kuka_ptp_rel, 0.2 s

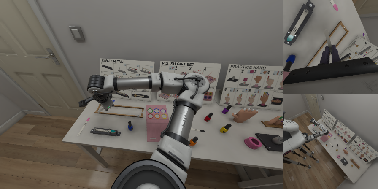R joints 28 104 -80 129 -92 79 -42, 585 281 119, 29 24 -93, 50 79 36, 9. Torso joints 527. Base. Camera 253 13 545, 73 11 -67, 15 -99 0

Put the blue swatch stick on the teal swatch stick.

PTP_REL {A1 -0.10, A2 0.19, A3 0.95, A4 2.73, A5 0.61, A6 0.48, A7 14.23}
GRIP(0.1)
